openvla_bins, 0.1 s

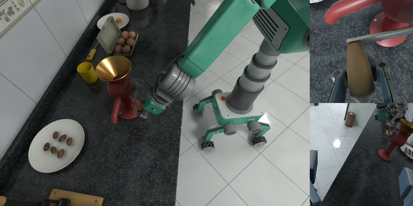R 111 -448 746, 1 96 -29, -100 -1 -8, 116. L -51 34 598, -50 41 76, 16 -82 54, 0. Camera 638, -8 -55 -83

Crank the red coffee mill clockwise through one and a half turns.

128 129 128 128 128 128 255 129 114 123 127 130 126 0
